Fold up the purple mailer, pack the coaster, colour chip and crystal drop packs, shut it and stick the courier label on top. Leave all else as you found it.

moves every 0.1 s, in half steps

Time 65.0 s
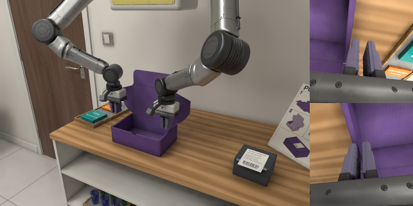C522 R506616469499600500413499549004e544529408 L450613497501600500412501548006e382525511

R407464543502486502500 L450502501498486498500
R393488547502486502500 L450502501498486498500
R392502549500486502500 L452502500499486496500
R392502549500484502500e429526558 L452502500499486496500
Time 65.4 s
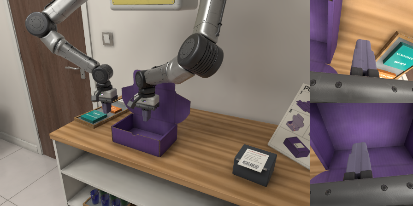C522 R485614478498600501408498539000e529532415 L440614497503600499408503539000e376519513

R390502549501484504500e434524561 L449502499500484498500
R395502546503486504500e436518561 L454502500500484498500
R414502536501486504500 L463500497497486496500
R441500524501486504500 L474500499497488496500
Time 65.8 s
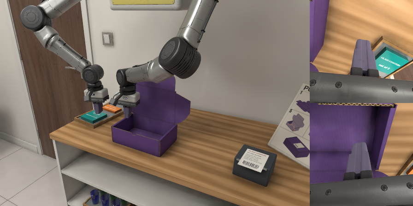C522 R465614487496600501404495529000e516536427 L431614497505600499404505529000e372513514

R474500514500490502500 L488502500500492498500
L498502500500496500500
R500500498500500500500
hold
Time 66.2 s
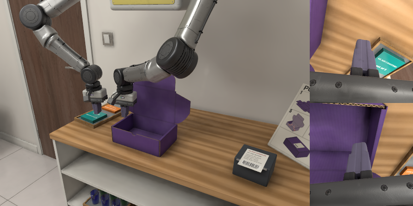C522 R463614488495600501404495526000e514537430 L430614497505600499404505526000e371511514

B500501499
B500508491
B500521476
R497500504 B499537458
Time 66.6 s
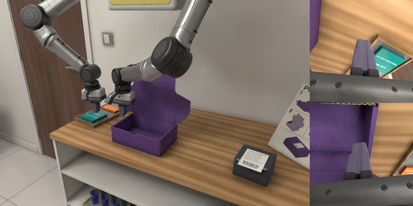C522 R459614492495600502405495531000e510537431 L426614502505600498405505531000e369511519

B498550443
B496558434
B493560431
B490557434
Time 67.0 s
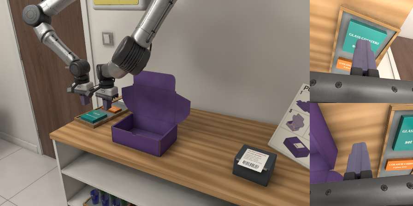C522 R437614510495600503412495548000e478537440 L407614526504600498412505548000e355511551

B489549441
B490537454
B493522471
B497508489
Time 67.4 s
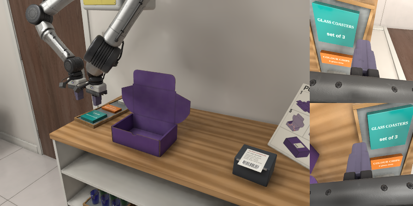C522 R424614521496600503419495558000e453537448 L396614541504600497419505558000e347511576

hold
hold
hold
hold
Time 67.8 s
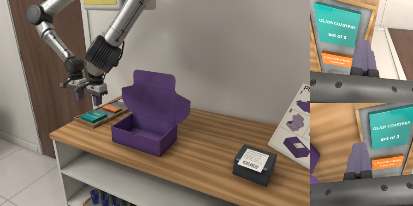C522 R425614520496600503418495558000e454537448 L397614540504600497418505558000e347511576

hold
hold
Re510508501
Re525518503
Re535524505
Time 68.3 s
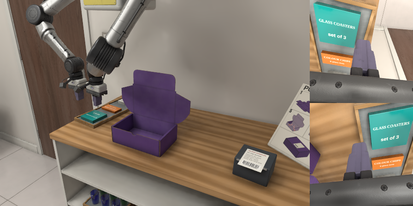C522 R425614520496600503418495558000e456539448 L397614540504600497418505558000e347511576

R503508504e530522510 L503508504
R503526508e519518518 L503524510
R504546516500502500500e512516529 L506544517
R507562523 L509562525500502500500
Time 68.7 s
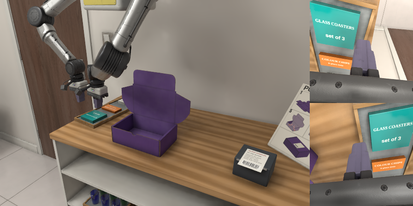C522 R425619522496600503419495558000e460543452 L398619542504600497418505558000e349514576

R509572525500502500500 L510574527
R507576521 L509578525500502500500
R504568514500502502500 L504568516500502500500
R501552506 L501552508
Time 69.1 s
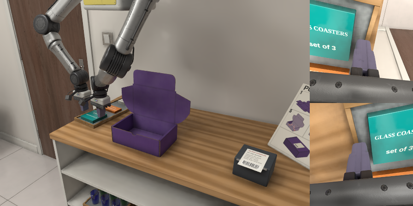C522 R427634526496600503419495559000e462546463 L400634546504600497419505559000e355523575

R497532504 L502532498
R491514505e507508521 L509514493
R489502508e510508517 L511502490
R491500507e510508515 L511498494
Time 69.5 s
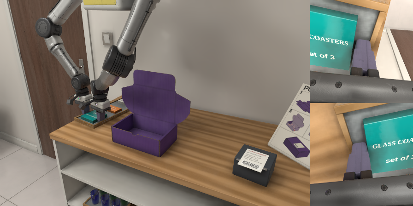C522 R426638527496600503420495559000e463548467 L401638545504600497419505559000e358526573

R492500503e505504509 L507500495
R494500503500500500500
hold
hold
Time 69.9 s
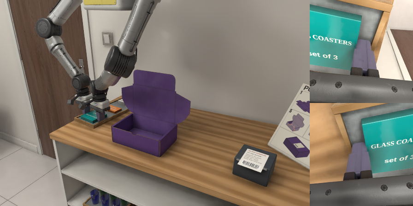C522 R425638528496600503420495559000e464548468 L401638545504600497420505559000e358526572

R496488503 L502488498
R496472501 L503472496e489486512
R499440494500498502500 L504442487e478472513
R504416481 L509418475500498498500e468460504
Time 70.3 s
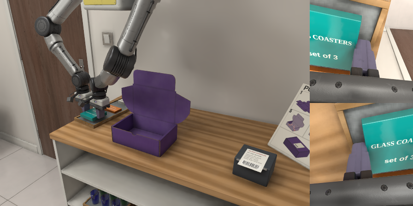C522 R425632527496600503419495559000e464547464 L402632545504600497419505559000e356524574

R510416454500496502500 L517416447500496498500
R519430433502494500500 L524430424500494498500
R525448428 L529450417498494498500
R520460439500496500500 L525462430
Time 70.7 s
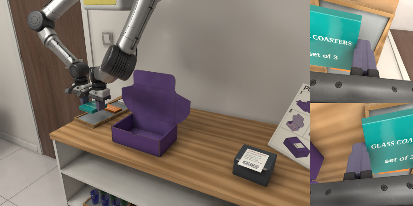C522 R430618515496600502418496557000e467544446 L405618532504600498418505556000e351518566

R510476466 L515476460500498498500
R500490488502498502500 L508490483500498498500
hold
hold
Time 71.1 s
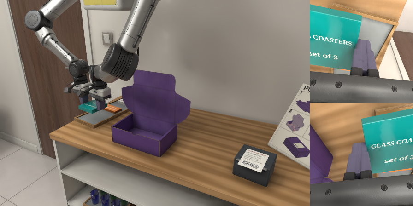C522 R431615511496600503417495556000e468542441 L407615527504600498417505556000e351518562

L504498497
R500498500 L507498495
R525498489e524504485 L530498482498498500500
R553496473500496502500e546504466 L558498464498496500500
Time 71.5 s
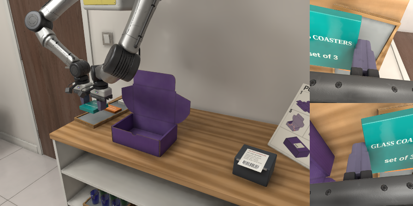C522 R434615509496600503417495555000e470543440 L410615525503600498417504555000e352519561

R581496457e564498449 L586498448498496498500e539542448
R590496448500496500500e573492442 L597496441500496498500e550546439
R594496447502496500500 L601494440500496498500
R596494447502496502500 L603494438498496498500
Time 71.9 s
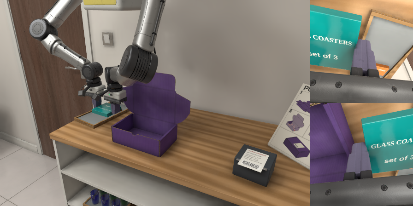C522 R453615498496600502415496553000e484541429 L428615514504600498415504553000e361528548

R596494447502496502500 L603494438498496498500
R598494447 L603494438498494498500
R596494447502496500500 L603494438e576534435
R598494447500496500500 L603494440500496498500e583532440
